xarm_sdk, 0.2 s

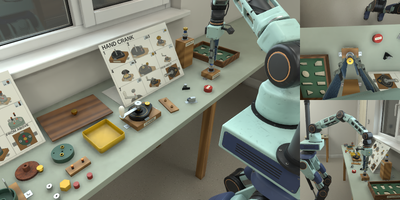R 543 -383 844, -2 -1 -100, -31 95 0, 24. Camera -155 601 1418, 64 -50 -58, -64 -77 -3
arm.set_servo_cartesian([543.3, -382.7, 844.3, -179.9, -1.0, -161.9])
arm.set_gripper_position(148)

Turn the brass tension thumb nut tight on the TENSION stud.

arm.set_servo_cartesian([544.5, -383.6, 845.4, -179.8, -0.5, -171.4])
arm.set_gripper_position(124)
